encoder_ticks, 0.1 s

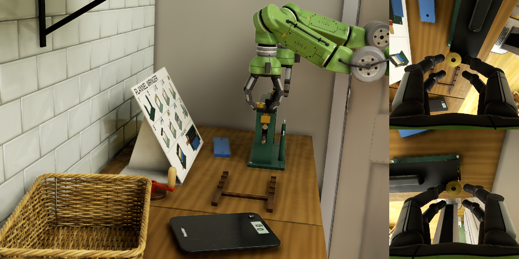R joints -9 16 77 13 131 133 -129, 595 -121 1102, 0 0 -100, -3 -100 0, 35, tips 19 -25 147, 18 26 146, -18 25 147, -18 -25 146. L joints -7 42 19 55 111 157 132, 647 126 1101, 0 0 -100, -98 -22 0, 36, tips 18 26 146, 18 -26 147, -18 -25 146, -18 25 146. Torso joints 840. Base. Camera 581 1712 1442, 16 -95 -26, -98 -18 5
1951,2228,2919,2200,3536,3565,582,35,19,-25,147,18,26,146,-18,25,147,-18,-25,146,1965,2531,2259,2678,3316,3839,3546,36,18,26,146,18,-26,147,-18,-25,146,-18,25,146,840,0,0,2048

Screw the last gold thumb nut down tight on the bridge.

1953,2232,2920,2192,3539,3561,551,35,19,-25,147,18,26,147,-18,25,147,-18,-25,147,1965,2534,2253,2681,3314,3843,3572,36,18,26,146,18,-27,147,-18,-25,146,-18,25,146,840,0,0,2048
